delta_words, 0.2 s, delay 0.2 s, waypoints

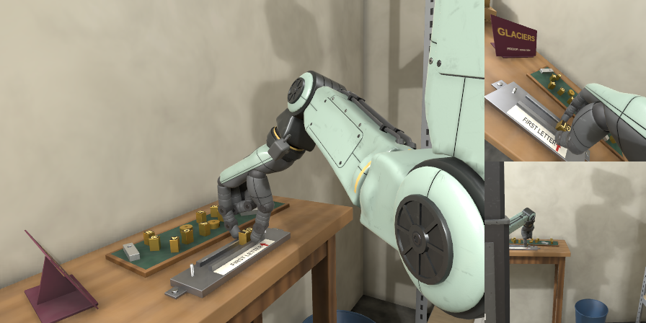R -8 248 631, -2 100 5, -82 -5 57, 11, tips 20 36 148, 22 77 150, 8 54 76, -14 52 67. Base. Camera 285, -1 19 98, 100 6 0

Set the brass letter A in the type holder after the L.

R left 3 up 12 tipaway 0 open 2t499499500i499501500m500499507r500498506 B500500500
